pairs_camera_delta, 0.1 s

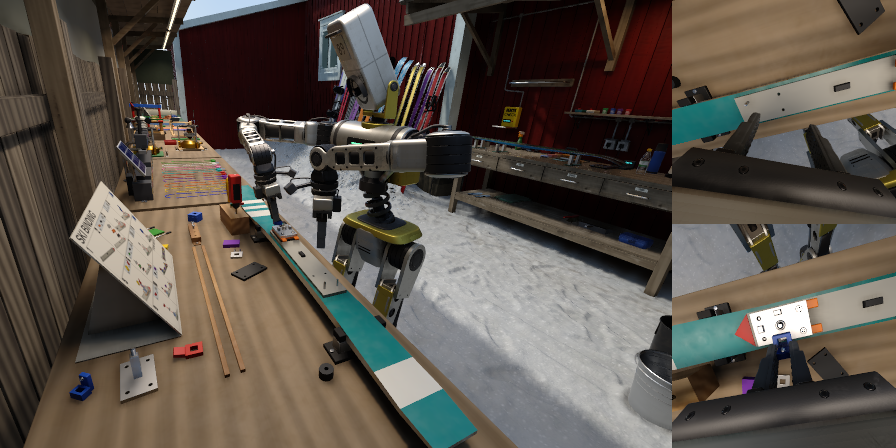R -203 -26 1073, 13 89 44, 46 34 -82, 17. L -38 36 850, -6 93 35, 1 -35 94, 65. Base. Camera 515, 6 -93 -36

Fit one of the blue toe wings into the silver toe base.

R: position x=+0 y=+6 z=+2 rotation rx=-0.4 ry=-0.2 rz=+0.5 grip=-17
